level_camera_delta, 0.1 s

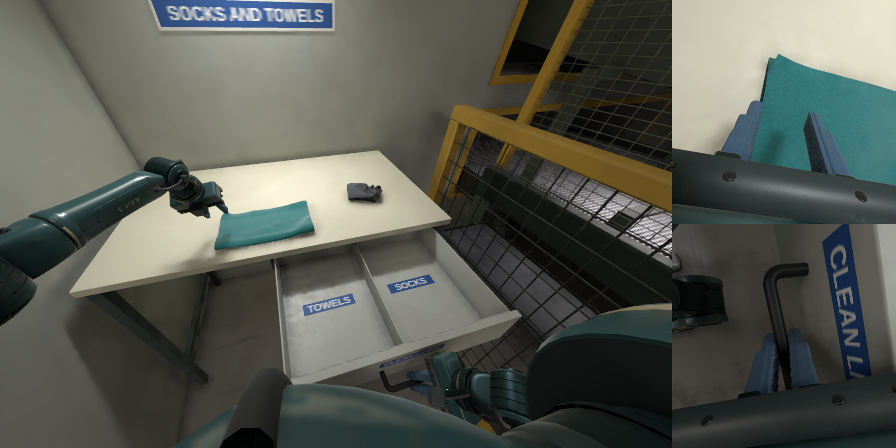R 177 593 159, -46 83 32, -24 -47 85, 12. L -359 401 535, -2 86 51, 96 -13 25, 43. Base. Head -15 40. Camera 1312, 0 64 77, 100 0 0

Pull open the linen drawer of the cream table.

R499503498499500500498 L500500500 B500500500
